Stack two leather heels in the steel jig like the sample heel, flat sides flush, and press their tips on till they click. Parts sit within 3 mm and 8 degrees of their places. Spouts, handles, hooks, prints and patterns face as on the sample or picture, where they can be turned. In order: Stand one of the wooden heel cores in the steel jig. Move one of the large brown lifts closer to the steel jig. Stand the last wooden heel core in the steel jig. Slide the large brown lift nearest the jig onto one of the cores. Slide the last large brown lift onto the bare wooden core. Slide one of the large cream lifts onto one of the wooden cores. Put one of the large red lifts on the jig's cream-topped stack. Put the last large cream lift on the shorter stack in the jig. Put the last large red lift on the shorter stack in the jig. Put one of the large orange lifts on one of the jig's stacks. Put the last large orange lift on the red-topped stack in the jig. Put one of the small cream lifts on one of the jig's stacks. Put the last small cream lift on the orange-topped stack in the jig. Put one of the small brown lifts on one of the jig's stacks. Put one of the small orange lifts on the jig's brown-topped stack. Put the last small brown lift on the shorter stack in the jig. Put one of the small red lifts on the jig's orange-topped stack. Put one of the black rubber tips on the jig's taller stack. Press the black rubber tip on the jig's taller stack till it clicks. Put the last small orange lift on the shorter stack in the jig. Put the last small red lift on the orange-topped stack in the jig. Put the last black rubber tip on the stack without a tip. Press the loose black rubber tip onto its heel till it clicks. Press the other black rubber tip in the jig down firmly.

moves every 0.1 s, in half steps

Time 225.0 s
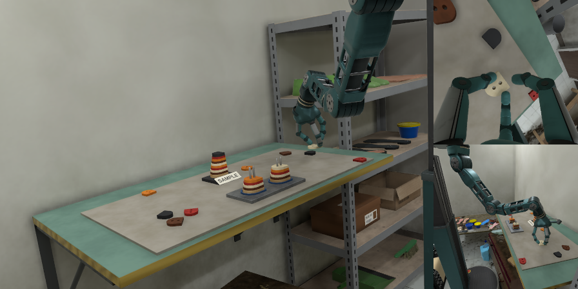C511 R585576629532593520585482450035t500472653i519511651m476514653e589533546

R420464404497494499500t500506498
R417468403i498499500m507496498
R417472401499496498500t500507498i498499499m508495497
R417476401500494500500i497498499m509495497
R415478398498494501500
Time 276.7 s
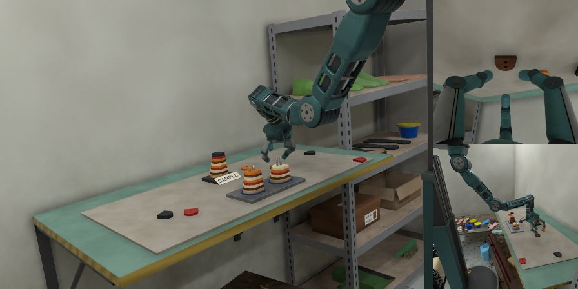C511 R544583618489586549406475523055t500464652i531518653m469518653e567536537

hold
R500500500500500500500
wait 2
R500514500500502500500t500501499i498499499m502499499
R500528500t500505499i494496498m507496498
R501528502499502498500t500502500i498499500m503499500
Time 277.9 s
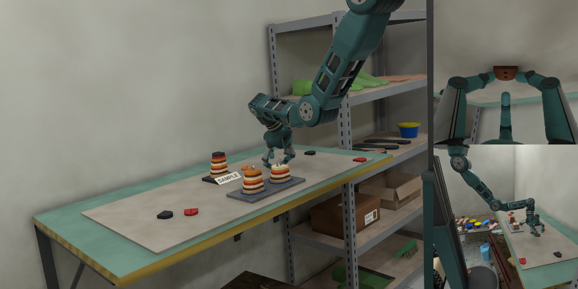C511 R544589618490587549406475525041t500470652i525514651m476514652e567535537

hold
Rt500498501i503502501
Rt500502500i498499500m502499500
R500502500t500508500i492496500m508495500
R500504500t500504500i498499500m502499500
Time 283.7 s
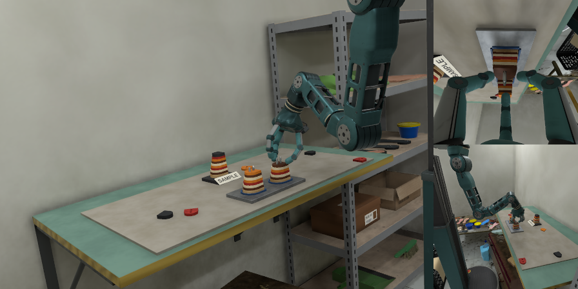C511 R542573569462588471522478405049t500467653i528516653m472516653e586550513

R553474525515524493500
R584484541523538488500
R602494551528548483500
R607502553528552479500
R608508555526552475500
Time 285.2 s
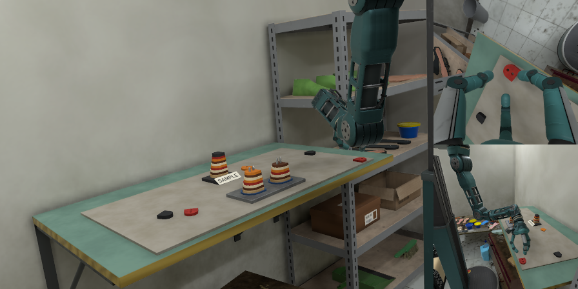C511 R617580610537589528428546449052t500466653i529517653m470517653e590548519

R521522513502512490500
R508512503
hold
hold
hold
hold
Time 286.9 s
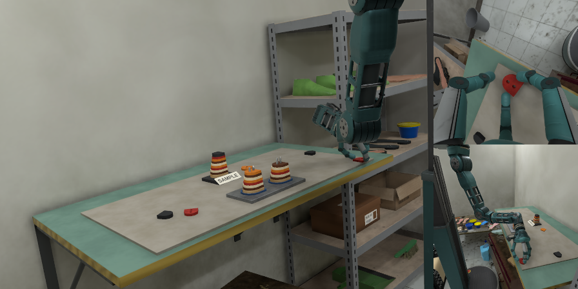C511 R621590611542587527427550453045t500469652i527516653m473515652e590547522

R500502500t500502499i496498499m503498499
Rt500504498i491495497m509495497
Rt500505498i489494496m510494496
Rm510494497
hold
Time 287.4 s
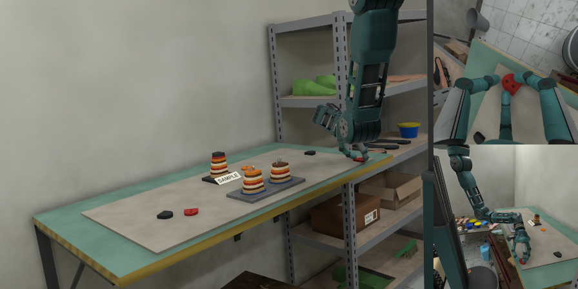C511 R621590611542587527427550453032t500480651i523513653m477513653e590547522

hold
hold
R500500500498498501500
R498484501
R490462502501498502500
R460438503501494508500
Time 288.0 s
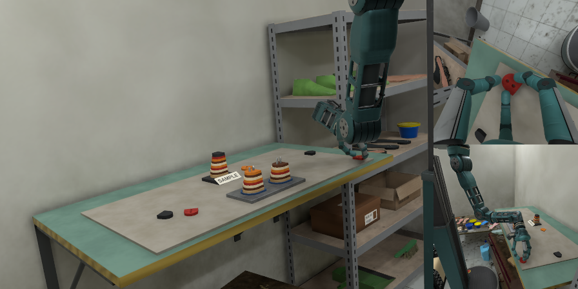C511 R620586611541587527427549452031t500481650i523513653m477513653e590547521

R428424501502488514500
R402424502502482519500
R389432506501480522500
R382440506500478524500
R381444507498478525500
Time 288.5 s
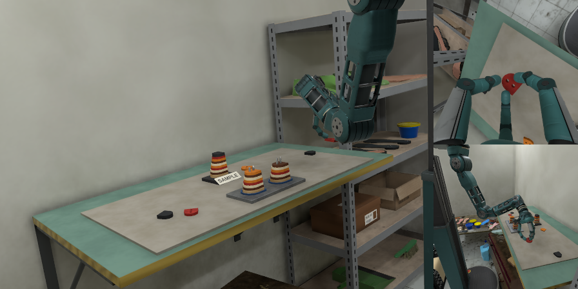C511 R594568612521592534428538442031t500481650i523513653m477513653e585546524

R381448507498478525500
R382454506498478525500
R397462504497480523500
R414470503497484519500
R442480502499490513500
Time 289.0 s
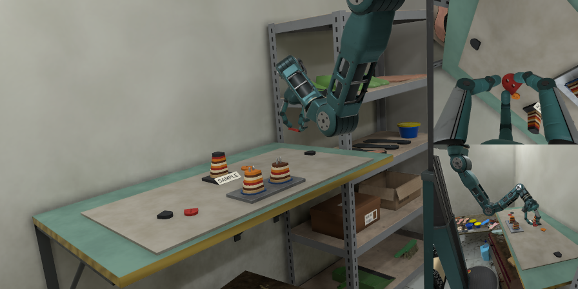C511 R565557614496594533434522428031t500481650i523513653m477513653e577542531

R466490502500494509500
R486496502
hold
hold
hold
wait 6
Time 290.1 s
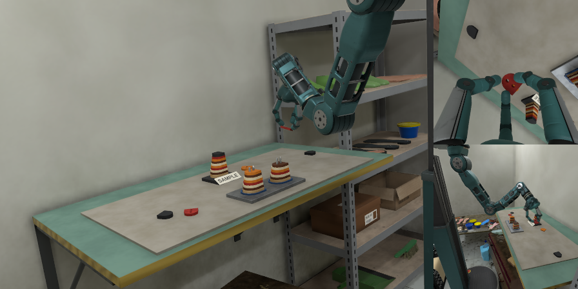C511 R560555614491594533435520427031t500481650i523513653m477513653e576541532

R497490497508506503500
R490478493518516505500
R476470485530536509500
R463468475540554515500
R457472471543564527500
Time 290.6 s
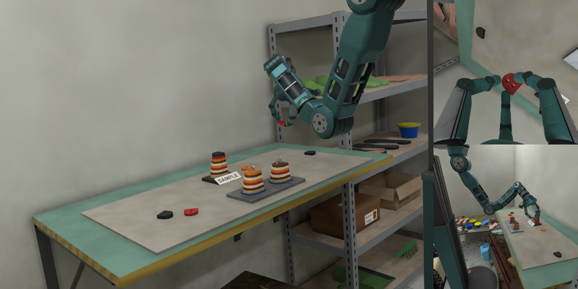C511 R556549612495585553418527450031t500481650i523513653m477513653e572543526

R457476471543566538500
R461482471543560547500
R465488472544554555500
R471490474544546564500
R473490473542536571500
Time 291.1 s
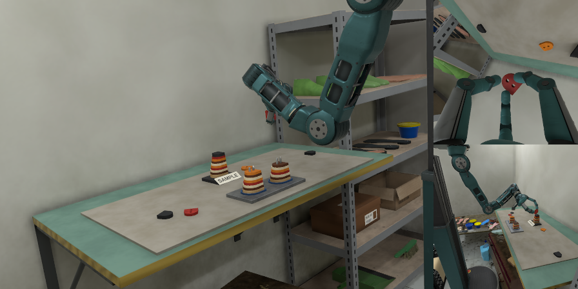C511 R546544605500556583400492505031t500481650i523513653m477513653e568545518

R474492470538528575500
R474494470533522579500
R473494468520514583500
R473492464506506587500
R474492461493500587500
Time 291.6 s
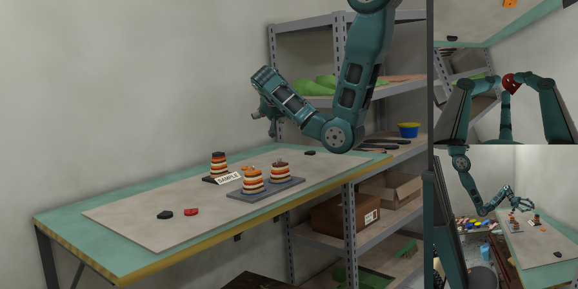C511 R538542596485530594434426513031t500481650i523513653m477513653e576549508

R474494461480492583500
R472496458470484579500
R473498455462480576500
R475502454458476573500
R478504455457472570500
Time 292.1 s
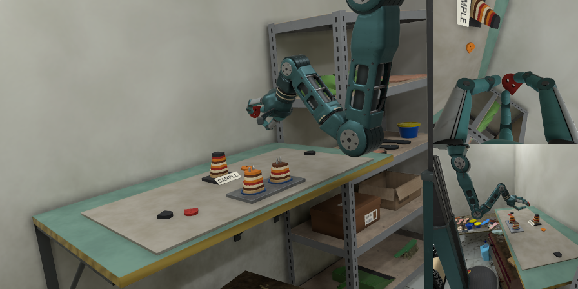C511 R530541584451532581496406535031t500481650i523513653m477513653e585551504

R479506452450472564500
R479506452442472557500
R479510452438472552500
R481514452436472553500
R482520451432476548500
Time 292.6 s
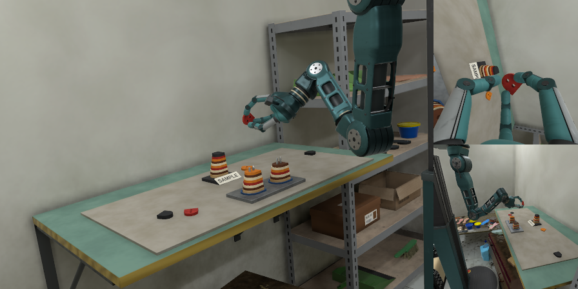C511 R523543570418532548524444579031t500481650i523513653m477513653e590551504

R484522450427482541500
R484522450421488524500
R485524456417494506500
R486522464419500486500
R489520474420506468500
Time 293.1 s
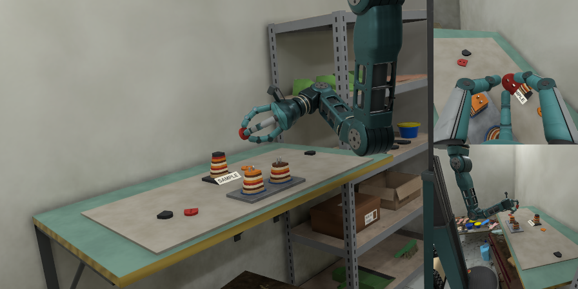C511 R520549558409538519523508597031t500481650i522513653m477513653e590551505

R490522478423510455500
R491528480427514449500
R491534480433518447500
R492538482438518444500
R494538487448514447500
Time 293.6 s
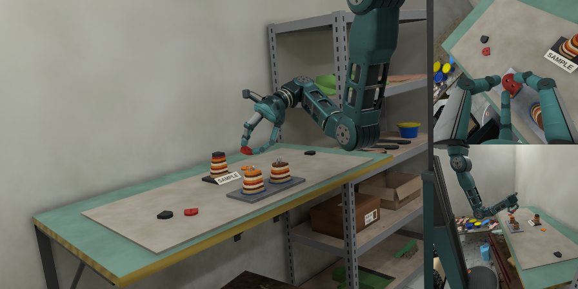C511 R518559551439578487552552567031t500481650i522513653m477513653e584549515

R495536494460510454500
R497530497473506468500
R499522498485502481500
R502510499494500492500
hold
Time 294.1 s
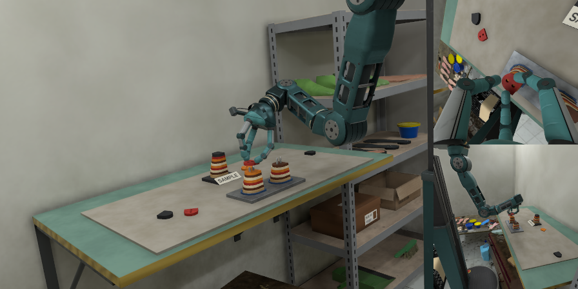C511 R517566550460587470569550553031t500481650i523513653m477513653e580547520

hold
R500500500
hold
hold
hold
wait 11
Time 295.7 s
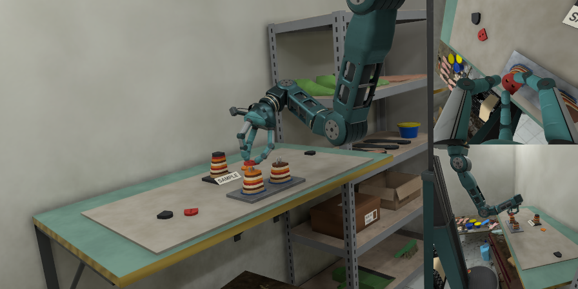C511 R517566550460587470569550553031t500481650i523513653m477513653e580547520

R500504500498492496500
R501506502498486495500
R499508503498488496500
R498512501
R500514500
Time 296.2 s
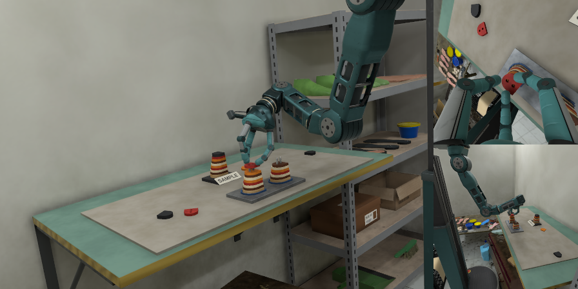C511 R518568550465587466566549557031t500481650i523513653m477513653e578545523

R502516499
R500516500
R500514500
R500508500
hold
hold
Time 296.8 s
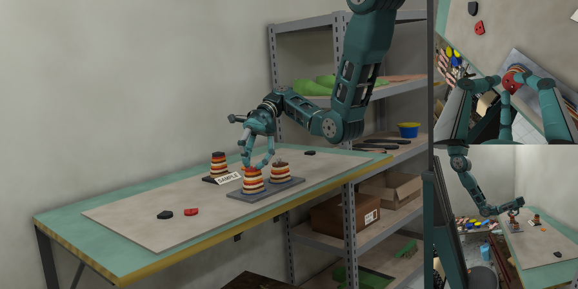C511 R518571550464587466566549557031t500481650i522513653m477513653e578546522

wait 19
R499504498
hold
hold
hold
hold
R500502500
Rt500497501i494496497m507496497
R500500500t500490502i501501499m499500499
R499496498500500500500t500483502i509505499m492505499
R500488500509500509500t500484501i510506499m490506499
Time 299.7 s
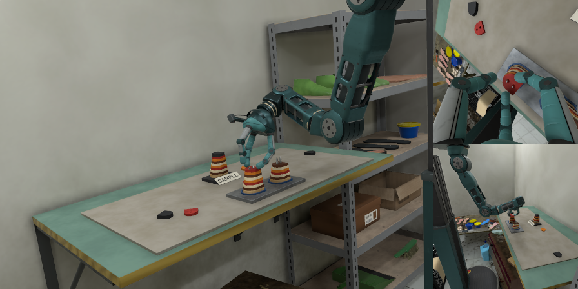C511 R517570550464587467566549558044t500469652i526515652m474515652e578546522

R502478499516498521500i509505500
R507464501530496539500
R510454507543494553500
R512454512555492559500
R514458518559488559500
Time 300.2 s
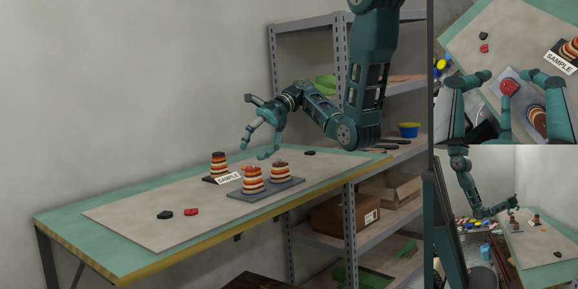C511 R519560552430572494541546579059t500462652i532519652m467519652e586550513

R514462522564488555500
R511468526568490551500
R511474526571494547500
R513474529573496542500
R518470540579500526500
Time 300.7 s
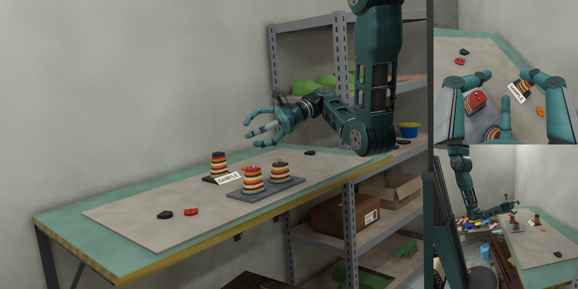C511 R522550561407530522523500597059t500462652i533519652m467519652e591552503

R523468551580506508500
R527466560575512486500
R528466568569518467500
R530468572565524458500
R532474571561526455500
